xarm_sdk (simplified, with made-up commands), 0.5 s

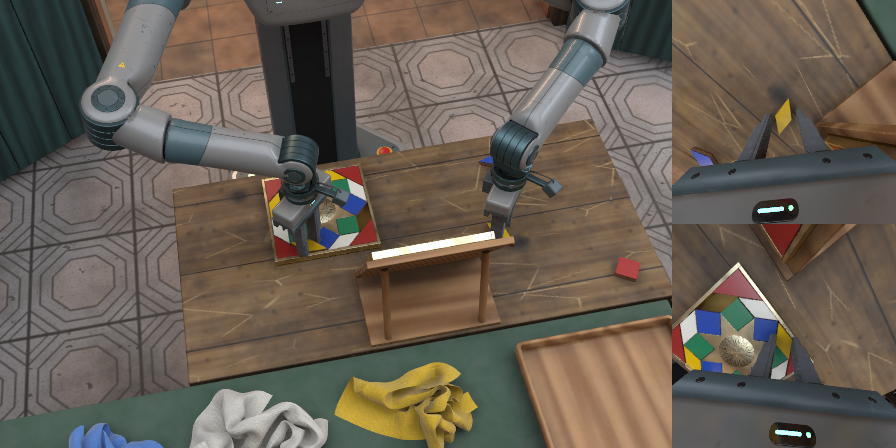R 595 -97 31, 0 0 -100, 70 -71 0, 28. L 643 286 22, 0 0 -100, 81 -59 0, 45. Base. Camera 1609 -151 1471, -59 7 -81, 18 98 -5
right.set_servo_cartesian([595.4, -96.6, 30.9, -179.9, -0.1, 44.8])
right.set_gripper_position(185)
left.set_servo_cartesian([642.6, 286.2, 22.4, -179.9, -0.2, 53.7])
left.set_gripper_position(298)
base.move(0.0, 0.0, 0.0)

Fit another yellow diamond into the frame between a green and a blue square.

right.set_servo_cartesian([595.5, -96.6, 31.2, -179.9, 0.0, 44.8])
right.set_gripper_position(417)
left.set_servo_cartesian([642.7, 286.2, 22.6, -180.0, -0.2, 53.7])
left.set_gripper_position(140)
